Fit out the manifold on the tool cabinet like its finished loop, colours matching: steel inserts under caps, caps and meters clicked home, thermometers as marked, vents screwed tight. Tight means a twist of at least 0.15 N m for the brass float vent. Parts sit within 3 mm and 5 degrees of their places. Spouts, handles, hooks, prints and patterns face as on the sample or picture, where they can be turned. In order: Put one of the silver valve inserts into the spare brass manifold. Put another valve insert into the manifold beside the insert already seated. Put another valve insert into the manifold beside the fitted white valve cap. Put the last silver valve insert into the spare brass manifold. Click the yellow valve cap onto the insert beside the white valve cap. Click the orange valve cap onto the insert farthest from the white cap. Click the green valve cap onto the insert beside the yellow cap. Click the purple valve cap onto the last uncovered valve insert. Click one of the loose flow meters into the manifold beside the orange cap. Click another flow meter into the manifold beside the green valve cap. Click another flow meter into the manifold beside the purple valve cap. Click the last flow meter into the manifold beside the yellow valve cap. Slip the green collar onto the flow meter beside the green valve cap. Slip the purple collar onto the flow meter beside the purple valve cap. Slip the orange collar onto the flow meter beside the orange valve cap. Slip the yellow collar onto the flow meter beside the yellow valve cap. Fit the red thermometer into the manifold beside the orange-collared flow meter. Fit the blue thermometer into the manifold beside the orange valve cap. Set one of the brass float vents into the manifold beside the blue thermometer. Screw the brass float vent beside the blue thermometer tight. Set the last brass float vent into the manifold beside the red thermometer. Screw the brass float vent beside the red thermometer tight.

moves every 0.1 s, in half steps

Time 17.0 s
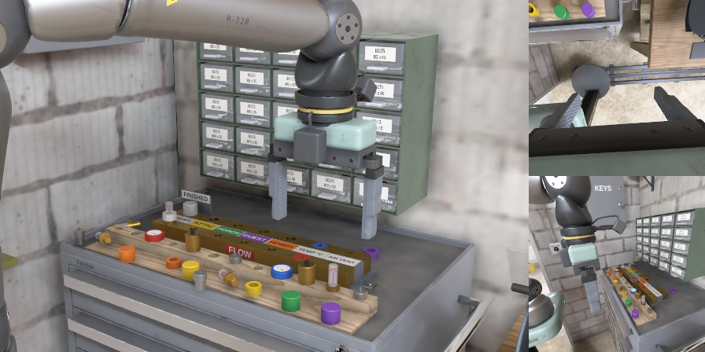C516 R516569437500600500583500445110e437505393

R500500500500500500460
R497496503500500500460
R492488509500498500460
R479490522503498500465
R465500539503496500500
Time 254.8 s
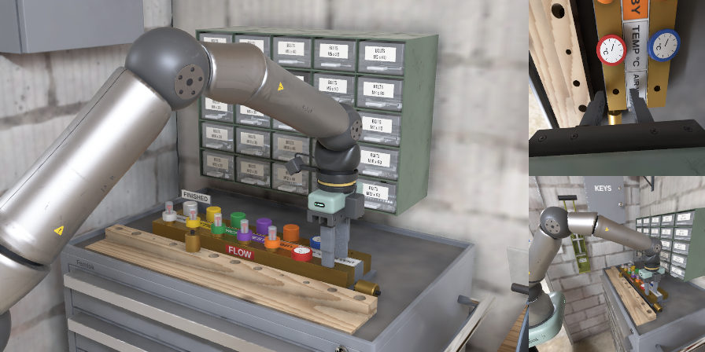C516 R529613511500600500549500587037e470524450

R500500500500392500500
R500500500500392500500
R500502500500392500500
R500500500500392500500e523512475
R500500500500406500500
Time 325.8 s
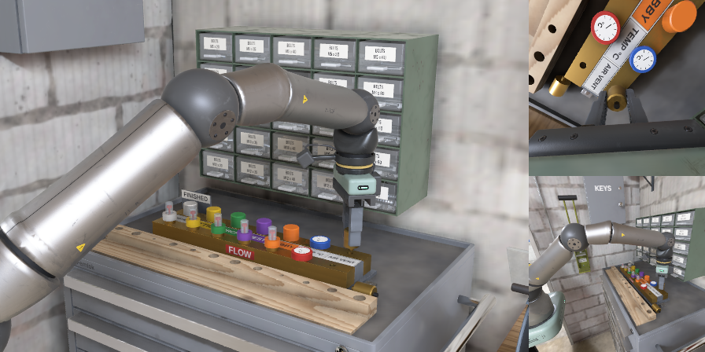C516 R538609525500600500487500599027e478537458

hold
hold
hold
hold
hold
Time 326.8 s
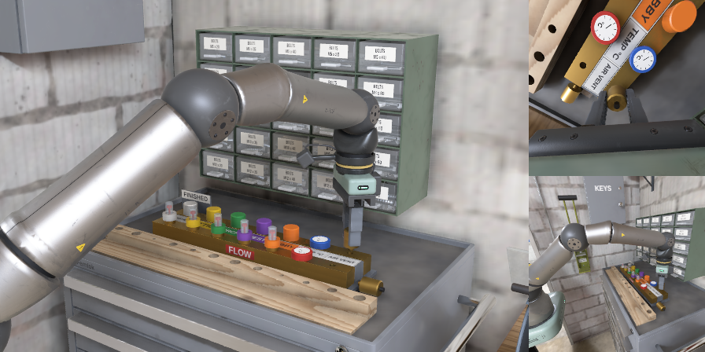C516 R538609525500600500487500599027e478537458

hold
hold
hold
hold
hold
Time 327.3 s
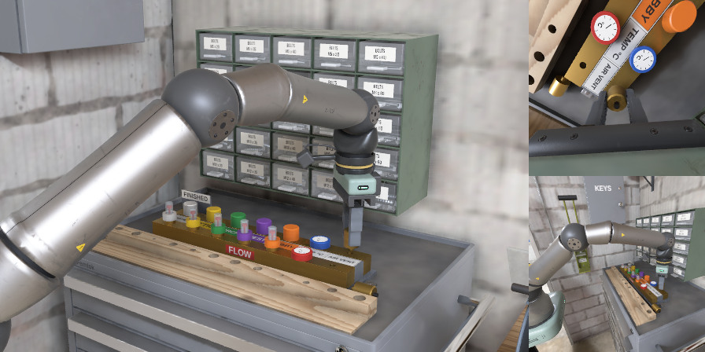C516 R538609525500600500487500599027e478537458

hold
hold
hold
hold
hold
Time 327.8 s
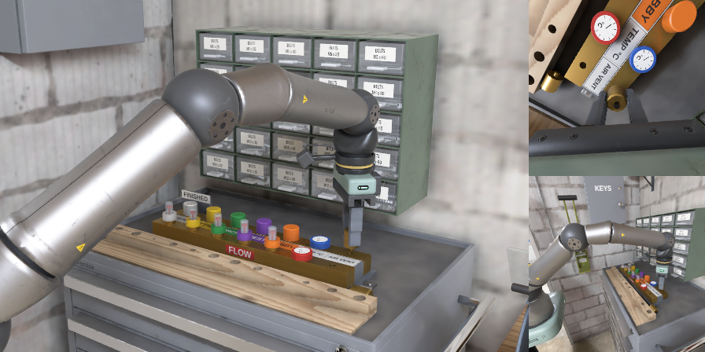C516 R538609525500600500487500599027e478537458

hold
R498502499
R498506499
R498508499
R498508499
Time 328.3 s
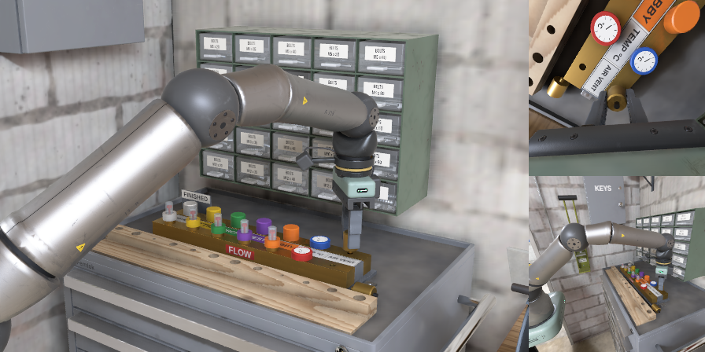C516 R538611525500600500487500599027e478537458

R500506500
R502504501
hold
hold
hold
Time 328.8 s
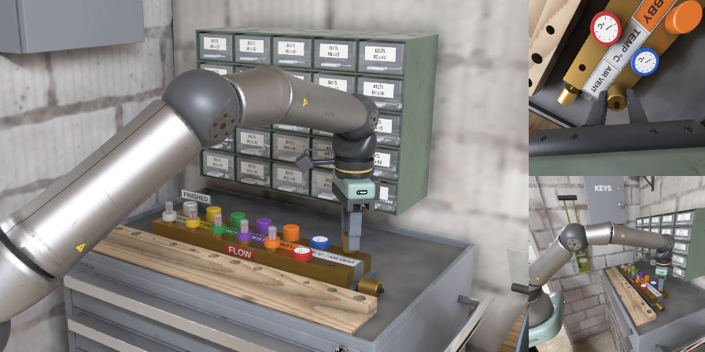C516 R538611524499600500487500599027e479537458

hold
hold
hold
hold
hold
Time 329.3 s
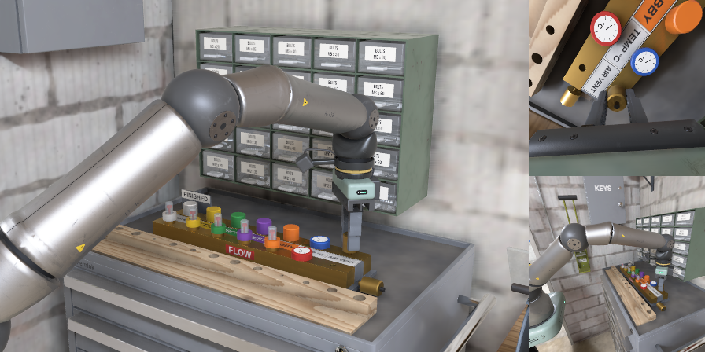C516 R538611524499600500487500599027e479537458

hold
hold
R502502501501546498504
R502502501501592498500
R502502501500608500500
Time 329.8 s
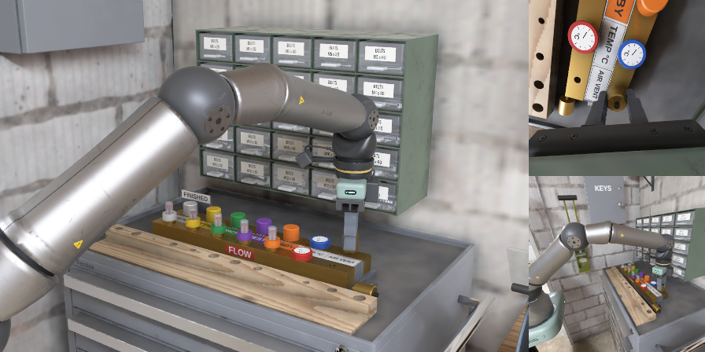C516 R538611524500600500521500598027e477536460

R502502501500610500500
R502502501501612498500
R502502501500610500500
R502502501500610500500
R502502501500610500500
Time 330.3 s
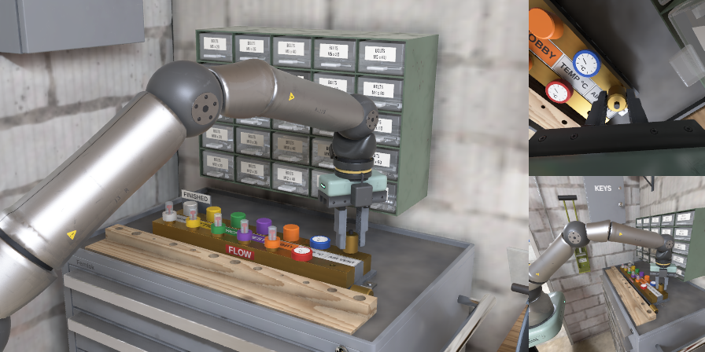C516 R538612524500600500598500521027e473535464

R502502501500610500500
R502502501500610500500
R502502501500610500500
R502502501500610500500
R502502501500610500500
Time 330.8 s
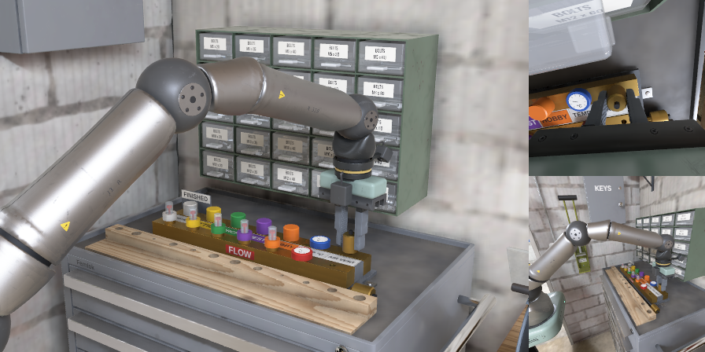C516 R538612524500600500567500426027e469535469

R502502501500610500500
R502502501500610500500
R502502501501612498500
R502502501501612498500
R502502501500610500500
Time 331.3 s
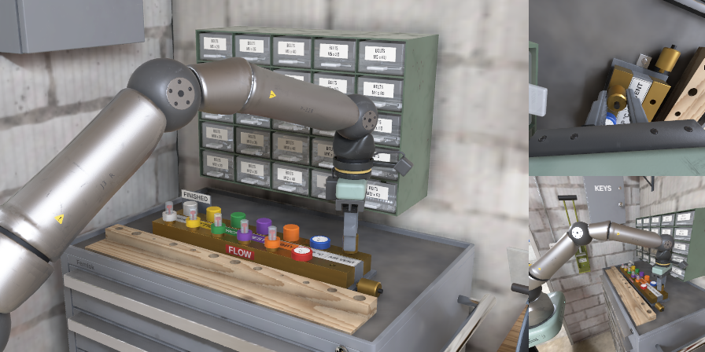C516 R538612524500600500469500405027e465535474

R502502501501610498500
R502502501501602498500
R502502501500564500500
hold
hold
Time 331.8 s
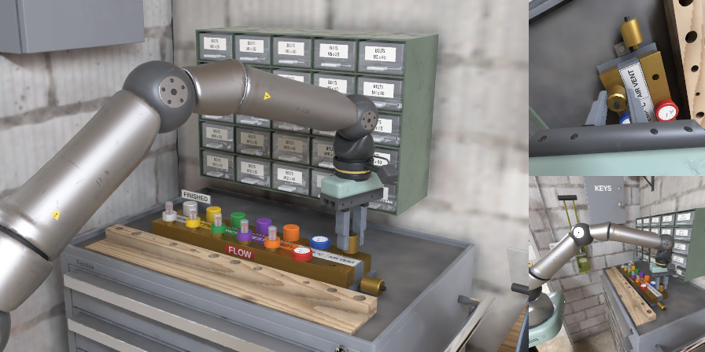C516 R538612525500600500421500439027e463536477

R500502500501500498500
hold
hold
hold
hold
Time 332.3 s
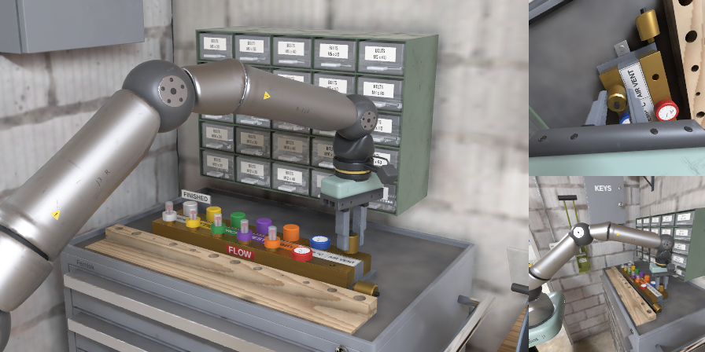C516 R538612524500600500421500439027e463536477

hold
hold
hold
hold
R502502501500498500510
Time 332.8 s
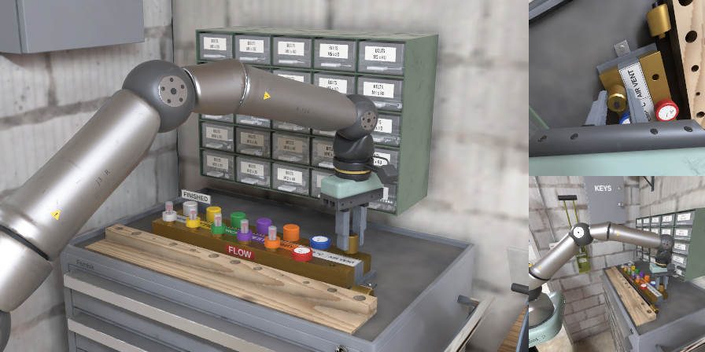C516 R538612525500600500421500439027e463536477

hold
hold
hold
R498500499501480498500
R500500500500436500500
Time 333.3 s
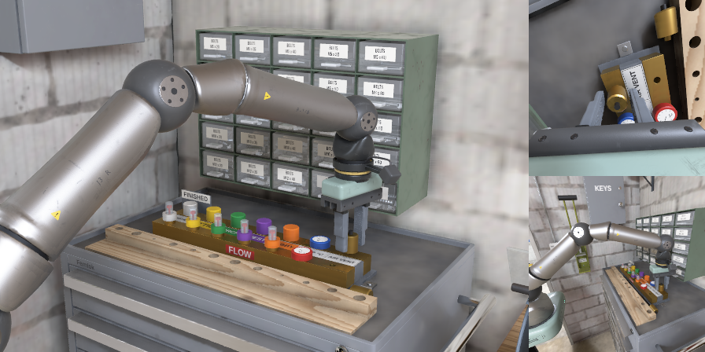C516 R538612525500600500429500429037e463536477

R501498498500402500500
R501500498500390500500
R500500500500390500500
R500502500498390499500
R500500500498390499500
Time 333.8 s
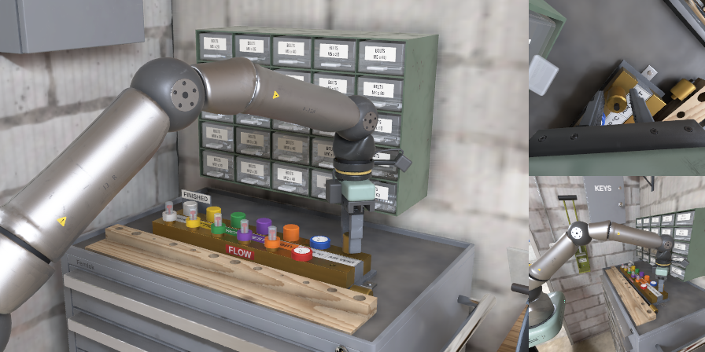C516 R538612524500600500514500401037e466535472

R499498502500390500500
R500500500499390502500
R501500498499390502500
R500500500500390500500
R500500500500390500500
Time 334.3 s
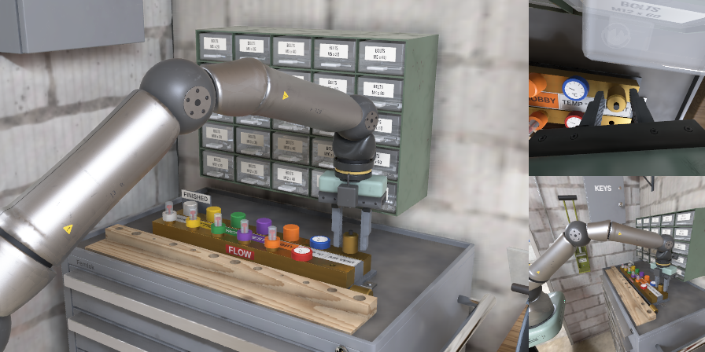C516 R538612524500600500596500473037e470535467

R500500500500390500500
R500500500500390500500
R500500500500390500500
R500502500500390500500
R500502500500390500500
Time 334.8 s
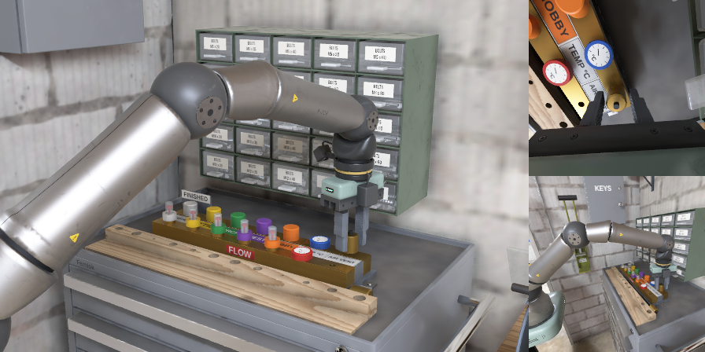C516 R538612524500600500572500570037e474535462

R499500502500390500500
R499500502500390500500
R500500500500390500500
R500500500500412500500
R500500500500454500500
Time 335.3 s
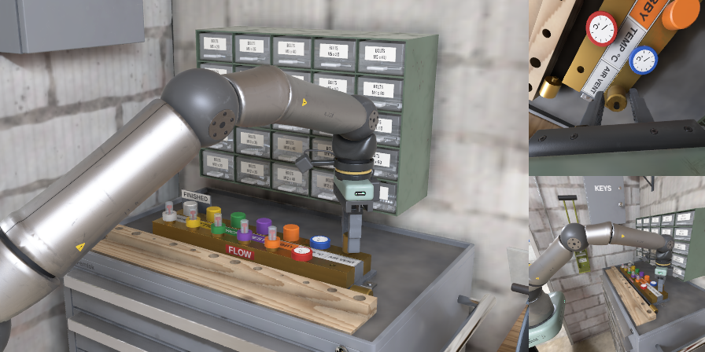C516 R538612525500600500488500599037e478537458

R500500500
hold
R501500498500502500495
hold
R500500500500500500495
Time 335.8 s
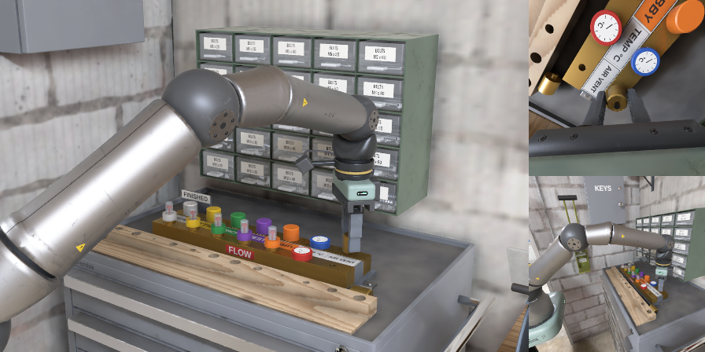C516 R538612524500600500486500599028e478537458

hold
R500500500500500500495
hold
R500500500500522500495
R500500500500566500500
R500500500500598500500
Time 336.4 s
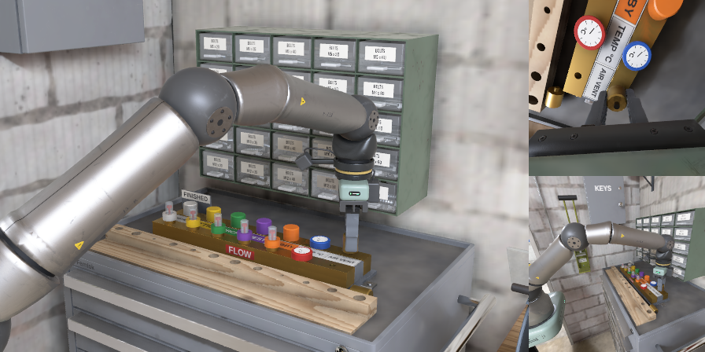C516 R538612524500600500519500598027e478536459

R500500500500608500500
R500500500500610500500
R500500500500610500500
R500500500500610500500
R502500501500610500500
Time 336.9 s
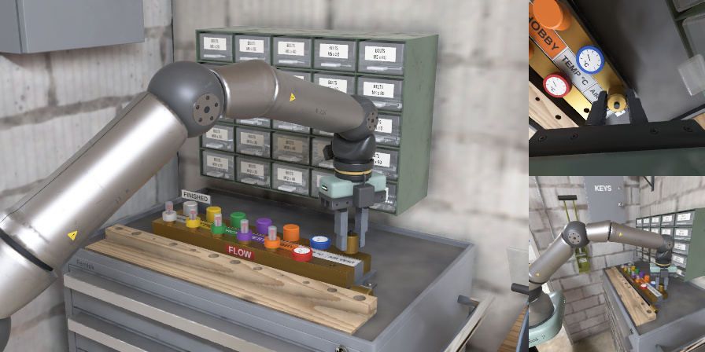C516 R538612524500600500594500533027e473535464

R502500501500610500500
R502500501501610498500
R502500501501610498500
R502500501500610500500
R502500501501610498500
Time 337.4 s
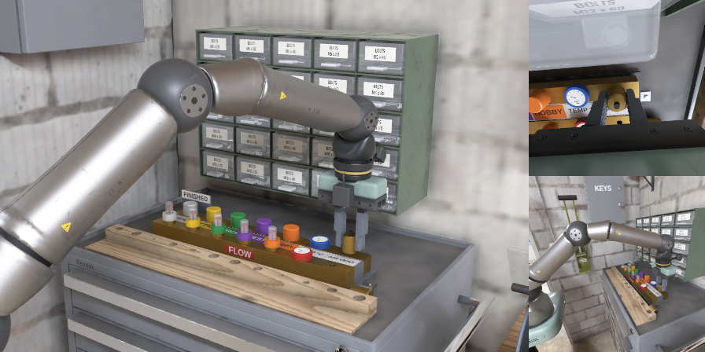C516 R538612524500600500576500435027e469535469

R502500501501610498500
R502500501501610498500
R502500501501610498500
R502500501501610498500
R503500500501612498500
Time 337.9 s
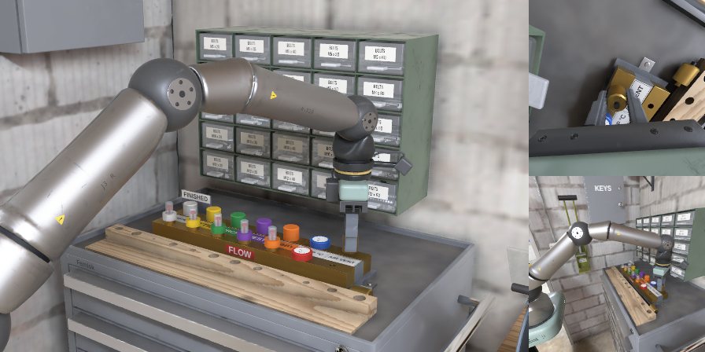C516 R538612525500600500482500402027e465535473

R503500500501610498500
R503500500500610500500
R503500500500590500500
R503500500500546497500
hold
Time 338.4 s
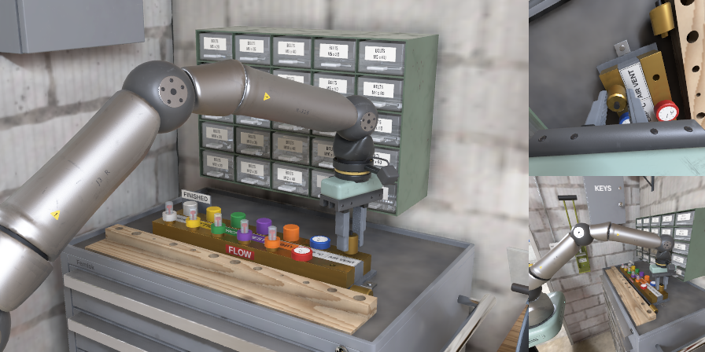C516 R538612525500600500421500439027e463536477

hold
R503500500500500500510
hold
hold
R497500500500498497500
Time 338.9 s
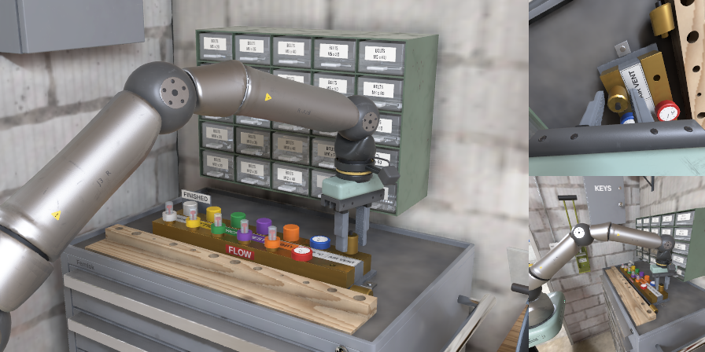C516 R538612525500600500421500439037e463537477

R498500499500494497500
R500500500500458500500
R500502500499414502500
R500500500500394500500
R500498500500390500500
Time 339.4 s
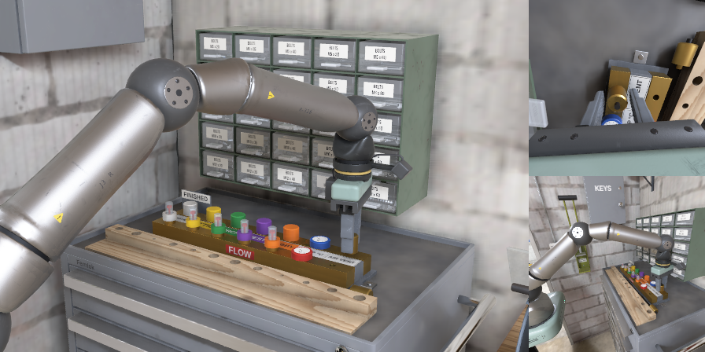C516 R538612525500600500473500404037e464535475

R501500498500390500500
R500502500500390500500
R500500500500390500500
R500500500500390500500
R500500500500390500500
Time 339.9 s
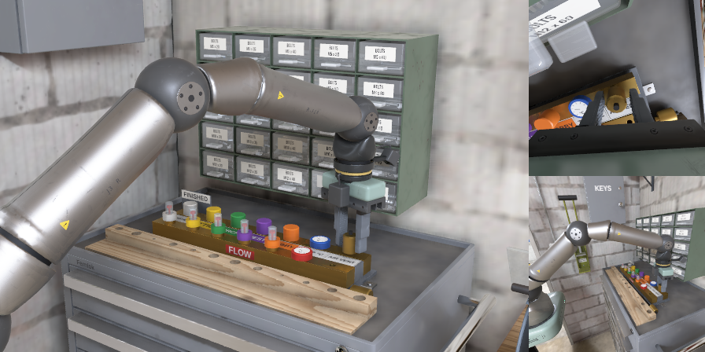C516 R538612524500600500570500428037e468534470

R499500502498390499500
R500500500498390499500
R500500500499390502500
R500500500499390502500
R500500500500390500500
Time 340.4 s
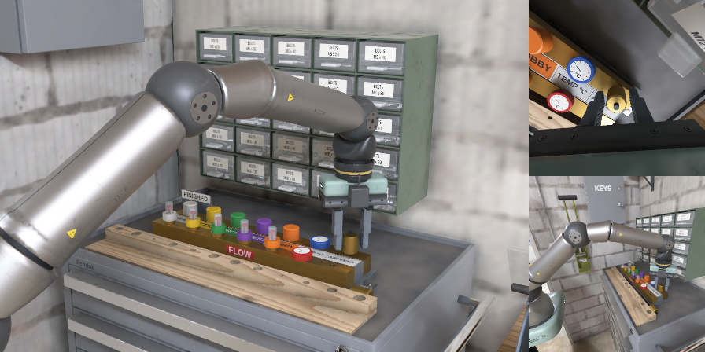C516 R538612525500600500597500525037e472535465

R500500500500390500500
R500500500500390500500
R500500500500390500500
R500500500500390500500
R500500500500390500500
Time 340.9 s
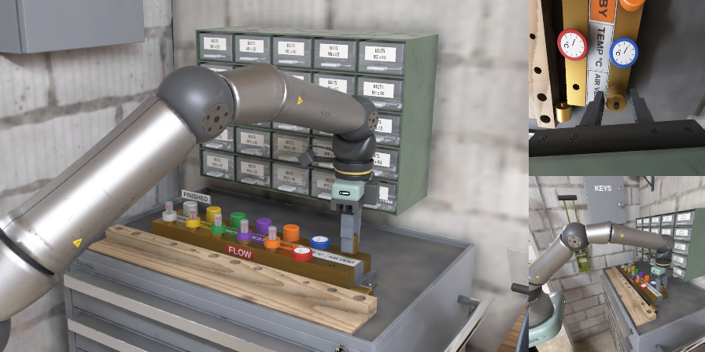C516 R538612525500600500527500596037e476536461

R500500500500396500500
R500500500500432500500
R500500500500474500500
R500500500
R500500500501502498495
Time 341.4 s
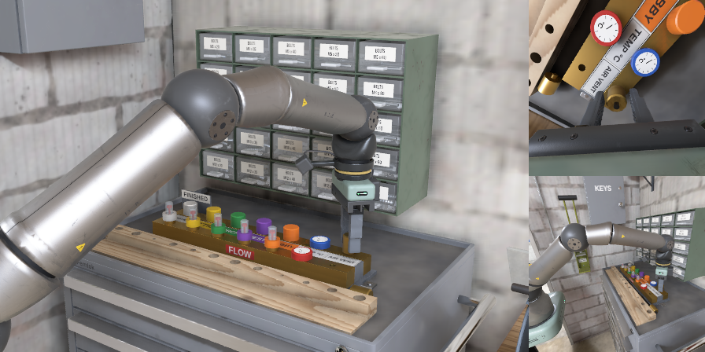C516 R538612525500600500486500599037e478537458

hold
R500500500500500500500
R500500500500500500495
hold
R500500500500500500495
hold
R500500500500500500495
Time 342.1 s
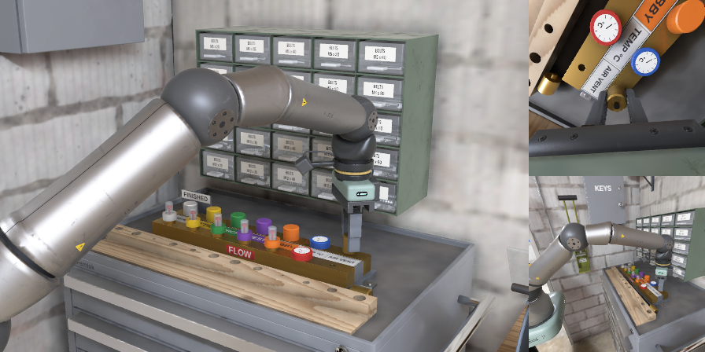C516 R538612524500600500486500599027e478537458

R500500500500506500500
R500500500500542500500
R500500500500584500500
R500500500500606500500
R500500500502610501500
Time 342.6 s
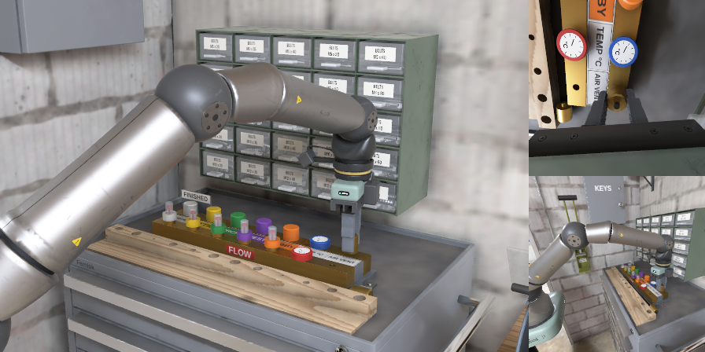C516 R538612524500600500539500592027e476536461

R500500500502610501500
R499500502502610501500
R500500503500610500500
R500500503500610500500
R502500501501610498500
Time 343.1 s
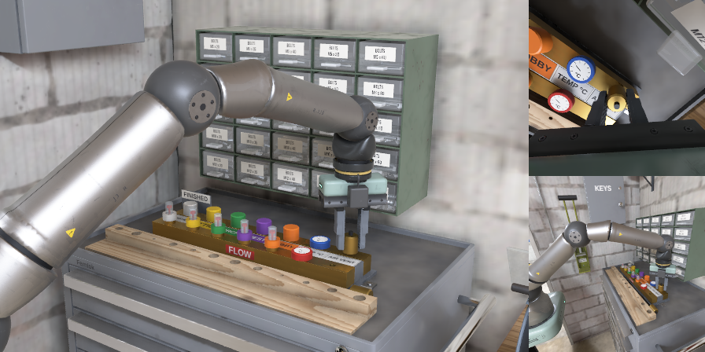C516 R538612524500600499600500502027e472535465

R502500501501610498500
R502500501501610498500e491498511
R502500501501610498500
R502500501501610498500
R502500501501610498500
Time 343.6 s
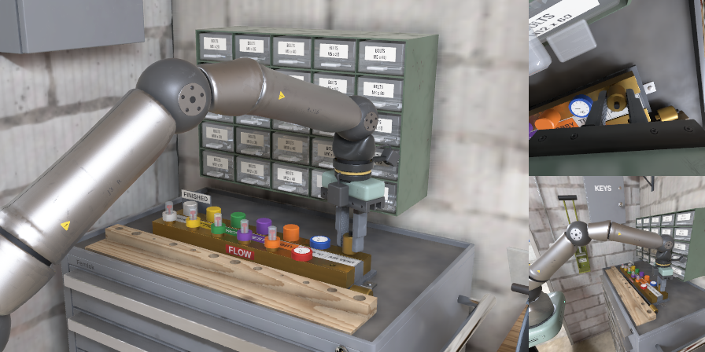C516 R538612524499600500552500415027e469535469

R502500501501610498500
R502500501501610498500
R503500500501610498500
R503500500501610498500
R503500500500612497500
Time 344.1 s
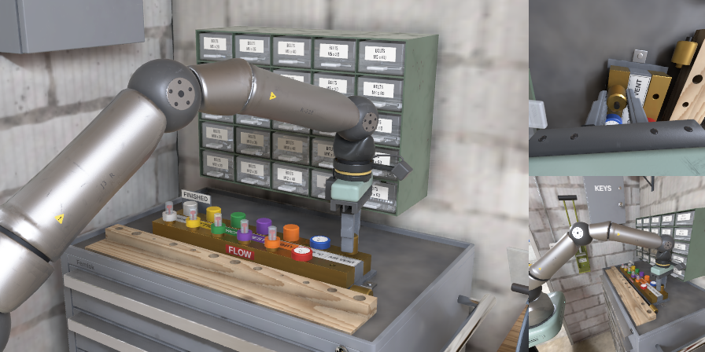C516 R538612525499600500452500412027e465535474

R503500500500606497500
R503500500500568497500
R503500500500526497500
hold
hold
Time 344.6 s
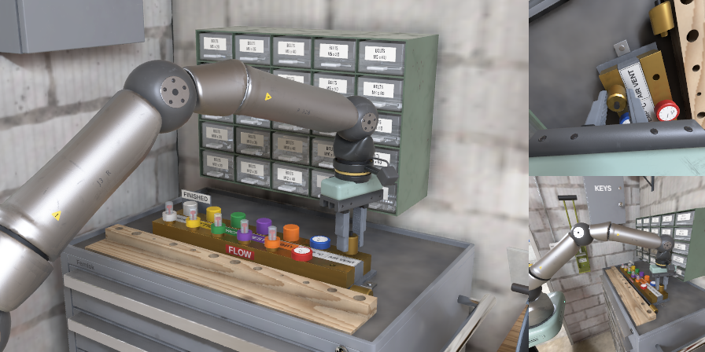C516 R538612525499600500420500439027e463536477

R503500500498498499510
hold
R500500500501494498500
R498500499501458498500
R500500500498414499500
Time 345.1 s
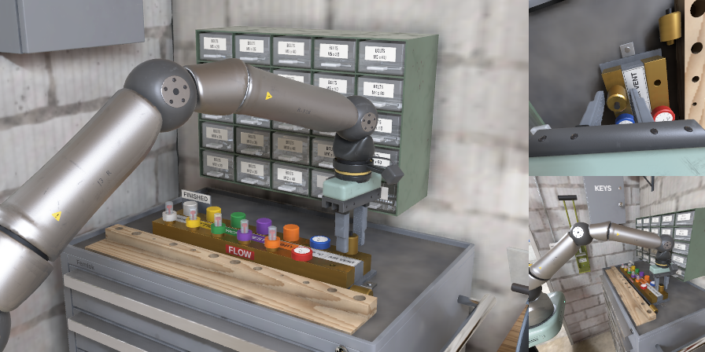C516 R538612524500600500436500423037e464536476

R500502500498394499500
R500500500500390500500
R500500500499390502500
R500500500499390502500
R500500500500390500500
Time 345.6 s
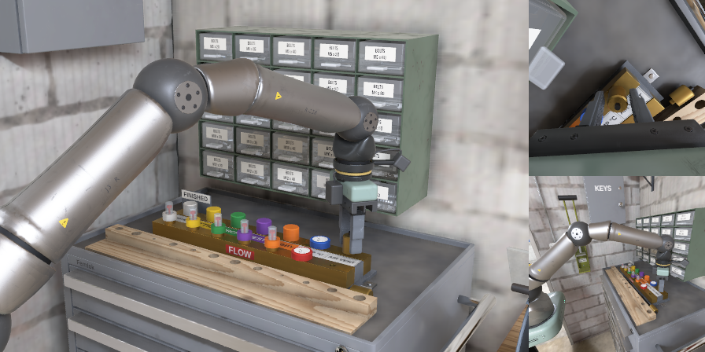C516 R538612525500600500535500406037e467535471

R501500498500390500500
R500500500500390500500
R499500502500390500500
R498500499500390500500
R500500500500390500500
